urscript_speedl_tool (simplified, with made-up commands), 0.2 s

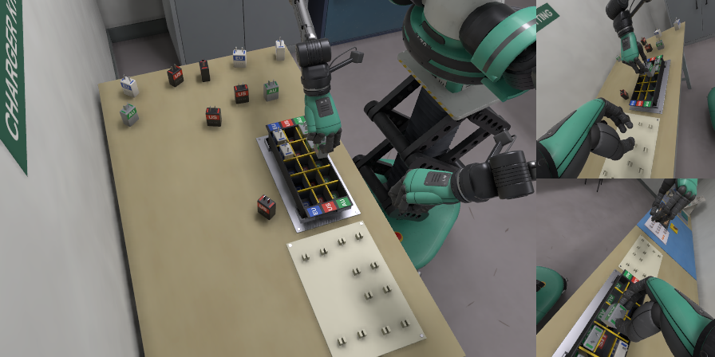R 134 814 720, -6 98 18, 34 19 -92, 23, tips 15 28 124, 23 67 125, 6 65 125, -11 43 55, -22 42 51. L 285 746 484, -4 100 2, 88 5 -47, 13, tips 15 -33 124, 24 -61 126, 6 -61 125, -10 -41 66, -22 -39 60. Base. Camera 1751, 0 80 59, 100 0 0

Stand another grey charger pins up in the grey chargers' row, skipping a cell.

right: speedl(in_tool([0.010, 0.009, 0.028, 0.00, -0.03, -0.22]), a=5)
right: rq_move(234)
right: set_thumb([0.000, 0.000, 0.000])
right: set_index([0.000, 0.000, 0.000])
right: set_middle([0.000, 0.000, 0.000])
right: set_ring([0.000, 0.000, 0.000])
right: set_little([0.000, 0.000, 0.000])
left: speedl(in_tool([0.000, 0.000, 0.000, 0.00, 0.00, 0.00]), a=5)
left: rq_move(219)
left: set_thumb([0.000, 0.000, 0.000])
left: set_index([0.000, 0.000, 0.000])
left: set_middle([0.000, 0.000, 0.000])
left: set_ring([0.000, 0.000, 0.000])
left: set_little([0.000, 0.000, 0.000])
set_base([0.000, 0.000, 0.00])
